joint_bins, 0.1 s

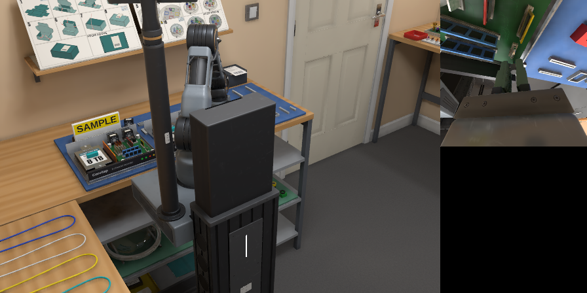R joints 43 30 112 -9 40 -65, 352 -301 924, -9 -6 -99, 49 -87 0, 12. Torso joints 536. Base. Camera -1031 608 1810, 72 -46 -52, -55 -83 -2

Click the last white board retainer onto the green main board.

128 128 128 128 128 128 17 128 128 128 128
